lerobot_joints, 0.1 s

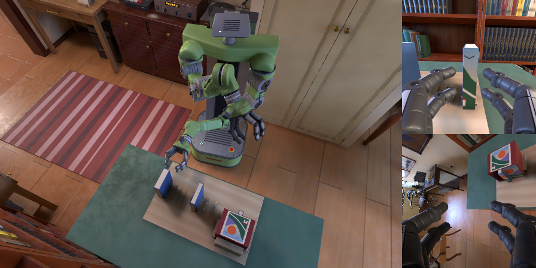R joints -32 80 53 16 148 122 -76, 602 182 434, 55 56 -63, -6 -72 -69, 64, tips 18 -40 147, 18 40 147, -18 40 147, -18 -40 147. L joints -44 2 51 65 -43 -51 151, 654 -148 107, 99 -15 0, -15 -99 0, 41, tips 18 28 146, 18 -28 147, -18 -29 147, -18 28 147. Torso joints 422. Base. Camera 1097 122 1199, -51 -14 -85, -24 97 -1
{"right_j1.pos": -32.1, "right_j2.pos": 79.8, "right_j3.pos": 53.1, "right_j4.pos": 16.3, "right_j5.pos": 148.4, "right_j6.pos": 122.1, "right_j7.pos": -76.5, "right_grip.pos": 51, "right_thumb_x.pos": 18.4, "right_thumb_y.pos": -39.6, "right_thumb_z.pos": 146.7, "right_index_x.pos": 18.4, "right_index_y.pos": 40.1, "right_index_z.pos": 146.9, "right_middle_x.pos": -18.4, "right_middle_y.pos": 39.9, "right_middle_z.pos": 146.7, "right_ring_x.pos": -18.4, "right_ring_y.pos": -40.0, "right_ring_z.pos": 146.8, "left_j1.pos": -43.6, "left_j2.pos": 1.6, "left_j3.pos": 51.1, "left_j4.pos": 65.3, "left_j5.pos": -43.0, "left_j6.pos": -50.6, "left_j7.pos": 150.7, "left_grip.pos": 32, "left_thumb_x.pos": 18.2, "left_thumb_y.pos": 28.4, "left_thumb_z.pos": 146.3, "left_index_x.pos": 18.4, "left_index_y.pos": -28.3, "left_index_z.pos": 146.9, "left_middle_x.pos": -18.4, "left_middle_y.pos": -28.5, "left_middle_z.pos": 147.0, "left_ring_x.pos": -18.4, "left_ring_y.pos": 28.5, "left_ring_z.pos": 146.8, "t1.pos": 421.8, "forward.pos": 0.0, "left.pos": 0.0, "turn_left.pos": 0.0}

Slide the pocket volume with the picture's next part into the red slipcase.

{"right_j1.pos": -32.1, "right_j2.pos": 79.8, "right_j3.pos": 53.0, "right_j4.pos": 16.4, "right_j5.pos": 148.4, "right_j6.pos": 122.1, "right_j7.pos": -76.5, "right_grip.pos": 51, "right_thumb_x.pos": 18.4, "right_thumb_y.pos": -39.9, "right_thumb_z.pos": 146.7, "right_index_x.pos": 18.4, "right_index_y.pos": 40.8, "right_index_z.pos": 146.8, "right_middle_x.pos": -18.4, "right_middle_y.pos": 40.7, "right_middle_z.pos": 146.6, "right_ring_x.pos": -18.4, "right_ring_y.pos": -40.4, "right_ring_z.pos": 146.8, "left_j1.pos": -43.2, "left_j2.pos": 2.3, "left_j3.pos": 50.9, "left_j4.pos": 64.6, "left_j5.pos": -42.8, "left_j6.pos": -50.1, "left_j7.pos": 150.5, "left_grip.pos": 32, "left_thumb_x.pos": 18.2, "left_thumb_y.pos": 28.0, "left_thumb_z.pos": 146.5, "left_index_x.pos": 18.4, "left_index_y.pos": -28.7, "left_index_z.pos": 146.9, "left_middle_x.pos": -18.4, "left_middle_y.pos": -28.9, "left_middle_z.pos": 147.0, "left_ring_x.pos": -18.4, "left_ring_y.pos": 28.6, "left_ring_z.pos": 146.8, "t1.pos": 421.8, "forward.pos": 0.0, "left.pos": 0.1, "turn_left.pos": 0.0}
